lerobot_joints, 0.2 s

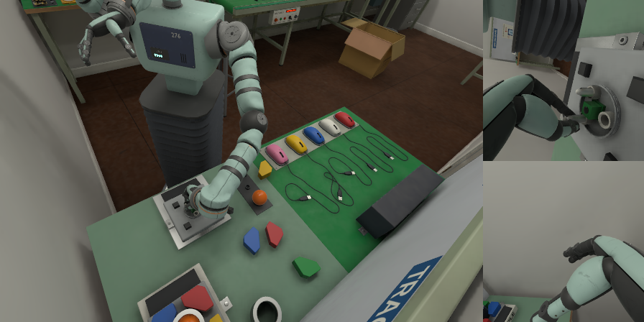R joints 140 45 -90 131 109 -111 -134, 380 3 460, 68 51 -53, 60 -80 0, 81, tips 13 -10 103, 18 89 104, 3 90 105. L joints 53 35 -38 51 140 -119 -101, 513 197 62, 23 -39 -89, 86 52 -1, 1, tips 13 -28 105, 14 -48 106, 6 -37 58. Torso joints 358. Base. Camera 829 383 742, -63 -5 -78, -20 98 9
{"right_j1.pos": 140.0, "right_j2.pos": 45.0, "right_j3.pos": -90.3, "right_j4.pos": 131.1, "right_j5.pos": 109.2, "right_j6.pos": -111.3, "right_j7.pos": -133.8, "right_grip.pos": 100, "right_thumb_x.pos": 12.6, "right_thumb_y.pos": -10.3, "right_thumb_z.pos": 103.3, "right_index_x.pos": 17.8, "right_index_y.pos": 89.0, "right_index_z.pos": 104.3, "right_middle_x.pos": 3.4, "right_middle_y.pos": 89.6, "right_middle_z.pos": 105.3, "left_j1.pos": 53.2, "left_j2.pos": 35.1, "left_j3.pos": -37.8, "left_j4.pos": 51.0, "left_j5.pos": 139.9, "left_j6.pos": -119.0, "left_j7.pos": -101.3, "left_grip.pos": 2, "left_thumb_x.pos": 12.8, "left_thumb_y.pos": -28.2, "left_thumb_z.pos": 104.7, "left_index_x.pos": 13.6, "left_index_y.pos": -47.8, "left_index_z.pos": 106.1, "left_middle_x.pos": 5.6, "left_middle_y.pos": -36.6, "left_middle_z.pos": 57.9, "t1.pos": 357.9, "forward.pos": 0.0, "left.pos": 0.0, "turn_left.pos": 0.0}

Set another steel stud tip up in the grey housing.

{"right_j1.pos": 140.0, "right_j2.pos": 45.1, "right_j3.pos": -90.3, "right_j4.pos": 131.1, "right_j5.pos": 109.2, "right_j6.pos": -111.3, "right_j7.pos": -133.8, "right_grip.pos": 100, "right_thumb_x.pos": 12.6, "right_thumb_y.pos": -10.3, "right_thumb_z.pos": 103.3, "right_index_x.pos": 17.8, "right_index_y.pos": 89.0, "right_index_z.pos": 104.3, "right_middle_x.pos": 3.4, "right_middle_y.pos": 89.6, "right_middle_z.pos": 105.3, "left_j1.pos": 53.0, "left_j2.pos": 34.4, "left_j3.pos": -37.7, "left_j4.pos": 49.7, "left_j5.pos": 139.0, "left_j6.pos": -118.6, "left_j7.pos": -102.5, "left_grip.pos": 0, "left_thumb_x.pos": 13.4, "left_thumb_y.pos": -33.2, "left_thumb_z.pos": 103.5, "left_index_x.pos": 14.3, "left_index_y.pos": -42.6, "left_index_z.pos": 104.7, "left_middle_x.pos": 5.6, "left_middle_y.pos": -36.6, "left_middle_z.pos": 58.6, "t1.pos": 357.9, "forward.pos": 0.1, "left.pos": 0.0, "turn_left.pos": 0.0}
